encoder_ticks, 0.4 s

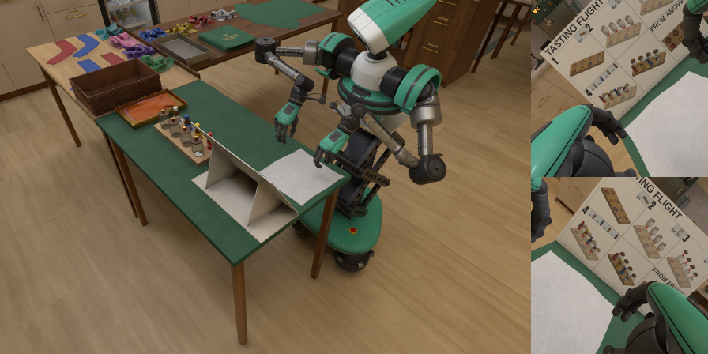R joints 99 52 -90 133 55 -80 77, 438 -86 959, 0 0 -100, 99 12 0, 39, tips 15 20 124, 23 74 126, 6 74 125, -10 41 65, -21 39 60. L joints 48 41 -40 135 36 -102 51, 434 109 959, 1 0 -100, -99 13 -1, 41, tips 15 -19 124, 24 -75 125, 7 -75 125, -10 -40 66, -21 -39 59. Torso joints 231. Base. Camera 1249 671 1792, -49 -53 -69, -75 66 2
3178,2639,1022,3557,2675,1134,2926,39,15,20,124,23,74,126,6,74,125,-10,41,65,-21,39,60,2594,2511,1598,3589,2456,885,2633,41,15,-19,124,24,-75,125,7,-75,125,-10,-40,66,-21,-39,59,231,0,0,2048

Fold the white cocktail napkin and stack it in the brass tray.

3139,2643,995,3551,2609,1162,2938,62,15,8,124,23,85,126,6,86,125,-10,41,65,-21,39,60,2555,2523,1573,3577,2407,941,2633,62,15,-8,124,24,-86,125,7,-86,125,-10,-40,66,-22,-39,60,231,0,0,2048
